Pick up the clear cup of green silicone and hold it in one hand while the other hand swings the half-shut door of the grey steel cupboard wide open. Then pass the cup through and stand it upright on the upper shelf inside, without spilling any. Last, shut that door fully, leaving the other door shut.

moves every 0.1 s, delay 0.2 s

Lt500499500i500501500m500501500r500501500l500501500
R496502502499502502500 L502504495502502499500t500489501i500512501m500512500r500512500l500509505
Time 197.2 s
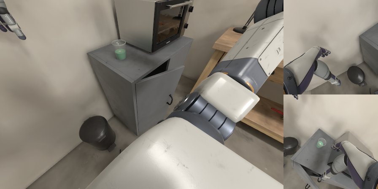C551 R509505364500600500426500567096t515488623i521606624m504606625r487607622l472604602e588506324 L402523334500600500574500433096t515512623i521394624m504394625r487393622l472396602e405513245

R491505505499505504500 L505510487505505497500t500488501i500514501r500512500l500508504
R484509508498509507500 L508517478509508494500t500486501i500513500m500512500r500512500
R478512510497511510500 L510522471511510493500t500487500i500512500m500512500r500512500l501511503
R475514512496513512500 L512525466513512492500t500488500i500512500m500512500r500512500l500512502
R475515513496514513500 L514526465514513491500t500495500i500505500m500511500r500510500l500505501
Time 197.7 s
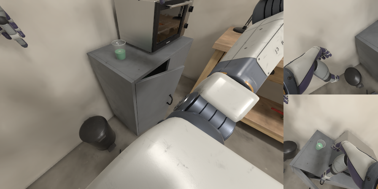C551 R505507367493600498432496573096t515488623i521606624m504606625r487607622l472604602e588507324 L405527329505600508569503428073t515497625i521411625m504408625r488408622l473407608e396518239

R476516513496515514500 L515527464514513490500t500496500i500504500m500505500r500505500
R476517512497515514500 L514527464514513490500t500499500i500501500m500499500r500503500l500501499e473545452
R477518512497514513500 L514527465514513491500t500489499i500507499m500501499e479544451
R480520512496514513500 L514527465513513491500t499500500i500501500m500501500
R484523512496515513500 L513525469512512492500t500489499i500505500m500505500
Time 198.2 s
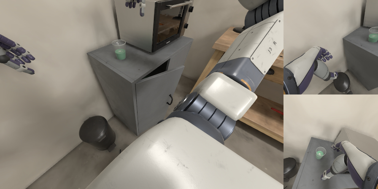C551 R492515373470595496453489588096t515488623i521606624m504606625r487607622l472604602e587510327 L412540312523593529553513416053t515488624i521420625m504418625r488420622l473417609e379539217

R487525511496515513500 L510521474510510493500t500503500i500497500m500501500
R490527510497515513500 L507513483506506495500
R494530510496515513500 L503506492503503497500i500497500
R498533510496514513500
R501536510496514513500
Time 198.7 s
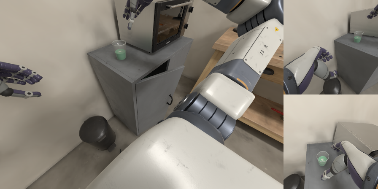C551 R484527379449586500480487597096t515488623i521606624m504606625r487607622l472604602e589516330 L418549300538584539542522412048t515485624i521421625m504421625r488420622l473418609e374557197

R504537509496514513500e508545509
R505536507497514512500e509531501
R506535506497513511500e512510491
R507537506497513511500e513493485
R508537506496513511500e510492487
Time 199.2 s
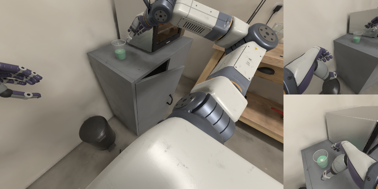C551 R484544383432573510506492600096t515488623i521606624m504606625r487607622l472604602e592533334 L418549300539583539541522412050t515486624i521421625m504421625r488420622l473418609e374558196

R507533505496511510500
R505524504497508507500
R503512502
R501504501
hold
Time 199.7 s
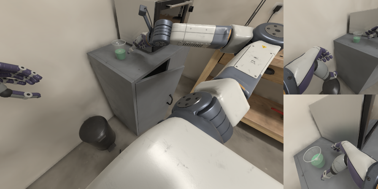C551 R487558386424562519524500597096t515488623i521606624m504606625r487607622l472604602e597531329 L418549300539583539541522412050t515486624i521421625m504421625r488420622l473418609e374558196

R500500500500500500500
R500500500
hold
R493503503
R483506506
R474509508
R471510509t500503501i500497501m500496500r500497500l500498501 L500501501
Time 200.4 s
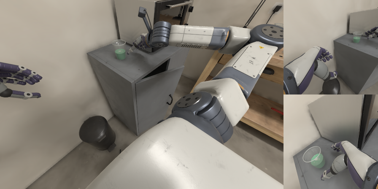C551 R485559387424562519524500597096t515488623i521606624m504606625r487607622l472604602e596532330 L418549300538583539541523412050t515486624i521421625m504421625r488420622l473418609e374558196

R470510510t500505501i500495501m500495500r500495500l500497502
R470509509500501501500t500508501i500492501m500492500r500492500l500495503
R473508508t500513500i500487500m500488500r500488500l500493503
R478506506t500512500i500489500m500488500r500488500l501491504
R487503504t500502500i500501500m500499500r500494500
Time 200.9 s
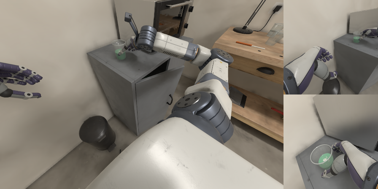C551 R471564391424562519524501597088t515495624i521598626m504599625r488599622l472600605e582557344 L418549300538584539541522412050t515486624i521421625m504421625r488420622l473418609e374558196

Rt500508500i500496500m500497500r500496500l500494502
Rt500504500i500499500m500499500
Rt500510500i500495500m500496500r500498500l500498501
Rt500512500i500495500m500496500
Rt500510500m500497500r500496500l500497500
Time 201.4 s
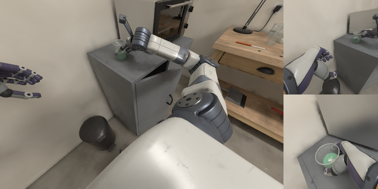C551 R466565393424562519525500597068t515507624i521589626m504590625r488589622l472590609e574565348 L418549300539583539541523412050t515486624i521421625m504421625r488420622l473418609e374558196

Rt501512499i500493500m500496500r500495500l500495500
R500495499
R501483498t501512498i500491499m500494499r500496500l500497500
R505471493500501500500t501512498i500490499m500494499r500496500l500497500
R513466481500503500500t501513498m500494499r500498500l500497500
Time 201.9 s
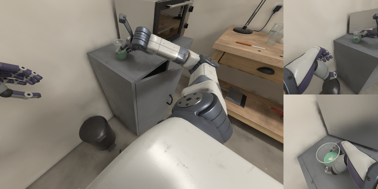C551 R466564392424562519525500597058t515514624i521586626m504587625r488584622l472585609e574565348 L418549300539583539541522412050t515486624i521421625m504421625r488420622l473418609e374558196

R519468472501505499500i500492500m500495500e507483499
R520474470501505499500e508484498
R516483476500504500500
R509493487
R503498495
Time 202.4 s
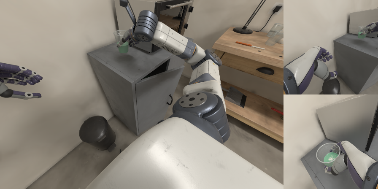C551 R474549382426562525531499595056t515514624i521585625m504586625r488583622l472581609e575559348 L418549300539583539541523412050t515486624i521421625m504421625r488420622l473418609e374558196

hold
hold
R500499500
B498500495
B495500484
B490500471
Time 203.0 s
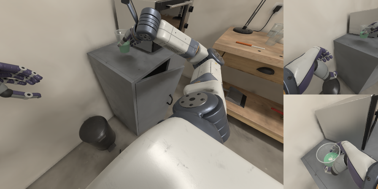C551 R475548380425562525532500595056t515514624i521585625m504586625r488583622l472581609e577558347 L418549300539583539541522412050t515486624i521421625m504421625r488420622l473418609e374558196

B485500459
B481499449
B478498439
B476497432
B475496428
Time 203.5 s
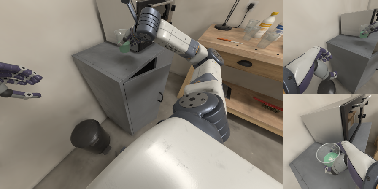C551 R475548380426562525532500595056t515514624i521585625m504586625r488583622l472581609e576558348 L418549300539583539541522412050t515486624i521421625m504421625r488420622l473418609e374558196

B474494427
R500500499500501499500 B475492426
R500500500 B476492429
B479491434
Rt500513499r500498500 B482490441
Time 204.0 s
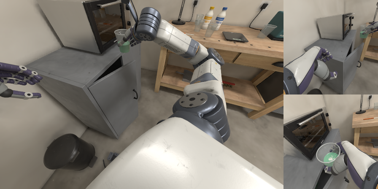C551 R475548380426562525532500595056t515514624i521585625m504586625r488583622l472581609e576558348 L418549300539583539541522412050t515486624i521421625m504421625r488420622l473418609e374558196

B485492451
B488494463
L498500498500500500500 B493495474
B497497486
hold
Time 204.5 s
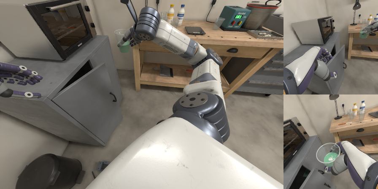C551 R475548380426562526532500595056t515514624i521585625m504585625r487583622l472582609e576559348 L418549300538584539541522412050t515486624i521421625m504421625r488420622l473418609e374558197

hold
hold
hold
hold
hold
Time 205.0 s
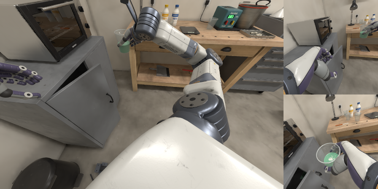C551 R475548380426562526532500595056t515514624i521585625m504585625r487583622l472582609e575559348 L418549300538584539541522412050t515486624i521421625m504421625r488420622l473418609e374557196

hold
R495501506500496500500 L501504512500496500500t500499500i500501500m500501500r500501500l500501500
R491504514500492500500 L502509526500491500500
R486507522500487500500 L503514541500486500500
R482508526500485500500 L503516549500483500500
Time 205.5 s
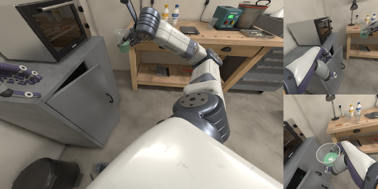C551 R474549381426562524531500595056t515514624i521585625m504585625r487583622l472582609e575559348 L418550301538584540543522412050t515486624i521421625m504421625r488420622l473418609e374558198

R480508528500483500500 L504518553500481500500
R478509529500482501500 L504519555500480500500
R478509530500482501500 L504519557500480501500
R478509530500481501500 L504519557501480501500
R478508530500481500500 L504519557501480501500e531499553
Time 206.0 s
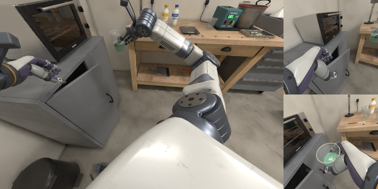C551 R465553392422563504505500600056t515514624i521585625m504585625r487583622l472582609e573562349 L419558325526584548565521428048t515485624i521422625m504422625r488421622l473419609e380558220

R477509530501482500500 L504519556501480500500e536496553
R477508529501483501500 L504518556500480500500e541494552
R479509528500484501500 L505518553500481500500e542490546
R482507523500486500500 L504515546500484501500e539481538
R486505517500489500500 L503511536501487501500e533477529
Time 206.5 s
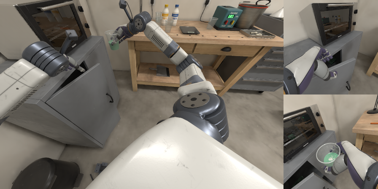C551 R454557406425562480474500597056t515514624i521585625m504585625r487583622l472582609e558569353 L420567353508584554586522453048t515485624i521422625m504422625r488421622l473419609e396557247

R492502509501494500500 L501505520e519484515
R497500503 L500501507501497500500
hold
hold
hold
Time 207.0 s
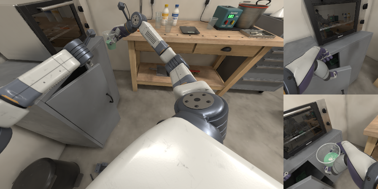C551 R448560413429562468459500591056t515514624i521585625m504585625r487583622l472582609e546570356 L421572368498584555592522469048t515485624i521422625m504422625r488421622l473419609e409550259

L500511501e499498500
R500500500 L500522501e499498500
L499529500
L499530500500499500500t500495500i500505500m500504500r500505500l500506500
L499531500
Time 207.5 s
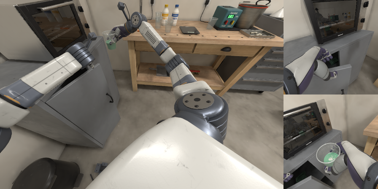C551 R448560413429562468459500591056t515514624i521585625m504585625r487583622l472582609e546570356 L421576368498584555592522469048t515485624i521422625m504422625r488421622l473419609e409550259

L501528500500500500500i500505500m500504500r500505500l500505500
L509517495500505500500t500500501i500500501m500499500r500503500e495508496
L519506489500510500500t501490498i500505499m500502499l500501500e489501492
L529501482500515500500t502476494i500512497m500507499l500502500e484499488
L534501477500518500500t503469490i500517496m500510498
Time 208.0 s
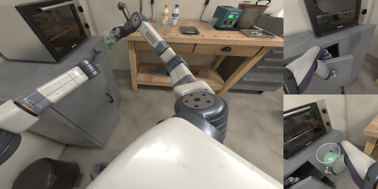C551 R448560413429562468459500591056t515514624i521585625m504585625r487583622l472582609e546570356 L422589368499584555592523468039t515481624i521427625m504426625r488427622l473425609e408556258

L535500473500520500500t499508502i500496501m500500501l499501500
R500501499 L535500470500520499500t498516503i500491502e479501480
R500510496 L533500467500520499500t498518504i500491502e479499479
R500522492 L530500465500521500500t499507501i500497500
R499534489 L527500463500521500500t500499500
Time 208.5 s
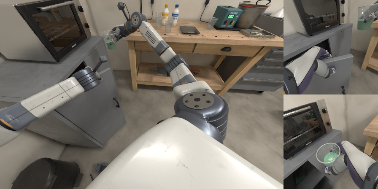C551 R448560413429562468459500591056t515514624i521585625m504585625r487583622l472582609e546570356 L439589356515584552578523441028t515473624i521430625m504430625r488428622l473425609e399556251

R499542486500501501500 L525500462500521499500i500501500e480501474
R499547484500502501500 L522500459500521499500e479496472
R500550482t502514498i499492500e521516489 L520500457500521500500
R499551482499501500500 L516500456499521500500
R499551483499502500500 L512499456499522500500
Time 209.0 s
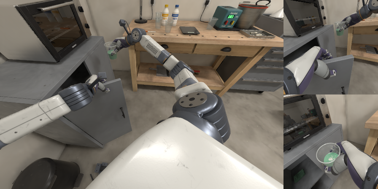C551 R448579407428562469460499592056t515514624i521585625m504585625r487583622l472581609e556579351 L454590335534584543549523416035t515479625i521428626m504428625r488428622l472426609e387555236

R499552482 L509500454500522500500
R499551482500501500500 L506500454500521499500
R499551482500501500500 L503500454500521499500
R499551483500502500500 L500500456499520500500t500505500i500495500m500494500r500494500l500494500e488474462
R499549484t500513499r501498499 L498500463499517500500e490471466
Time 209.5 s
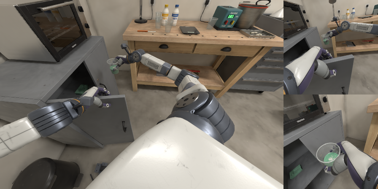C551 R447603399427562470462500593056t516514624i520585625m504585625r487582622l472582609e561585346 L459590314546584529519523405035t515478625i521428626m504428625r488428622l472426609e379553221

R499547484500502500500 L497497471500514500500m500496500r500496500e495471474
R499540486 L497487484l500499500
R499531489 L497475493500503500500
R500518494 L495464493
L489460486t501494500i500506500m500505500r500505500l500506500
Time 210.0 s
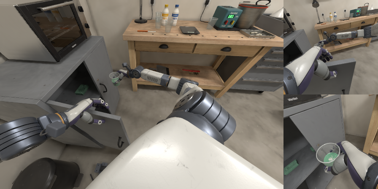C551 R447628390426561472465500594056t515514625i520585625m504585625r488582621l472581609e563596340 L459587297552584517494523403046t514484625i521423626m504423625r488422622l472420609e376539206

L478471473
L470487463t500494500i500506500m500505500r500505500l500506500
L468506461t500495500i500506500m500505500r500505500l500505500
L471521465t500496500i500506500m500505500r500505500l500505500e500523447
L481538477499501500500t500495500i500506500m500505500r500505500l500505500e500525470
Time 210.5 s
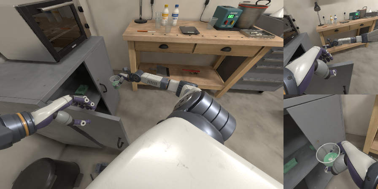C551 R447631390426561472465500594056t515514625i520585625m504585625r488582621l472581609e563596339 L449574285552584517494523403034t515478625i521430626m504428625r488428622l472427609e376531183

L492546489t500495500i500506500m500505500r500505500l500505500e498522491
L498545497t500495500i500506500m500505500r500505500l500505500e497518504
L499536500t500495500i500506500m500505500r500505500l500505500
L500521500t500495500i500506500m500505500r500505500l500505500
Lt500495500i500507500m500505500r500505500l500505500
